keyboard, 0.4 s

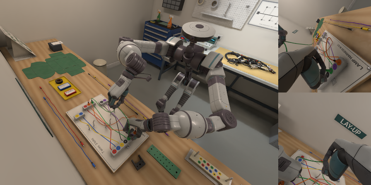R -64 520 448, -10 99 -10, -67 -14 -72, 0, tips 24 50 134, 28 64 135, 9 55 78. L 15 699 375, -34 89 -29, 73 6 -68, 0, tips 21 -50 132, 28 -62 134, 9 -54 84. Base. Camera 777, 7 67 74, 99 -11 0

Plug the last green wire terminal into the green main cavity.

L> f12 s1 thumb -1 5 3 index -1 -4 3 middle 0 0 1
